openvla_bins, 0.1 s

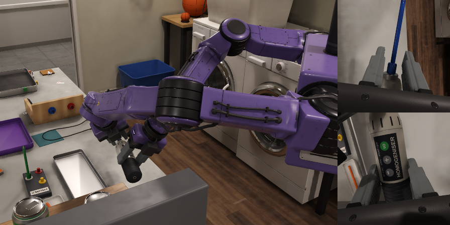R -113 136 1115, -55 67 50, 80 27 53, 45. L -155 76 1200, 14 42 90, 89 -46 7, 30. Camera 722, 1 -89 -45

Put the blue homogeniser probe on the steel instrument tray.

128 128 128 128 128 128 94 128 128 128 127 128 128 0
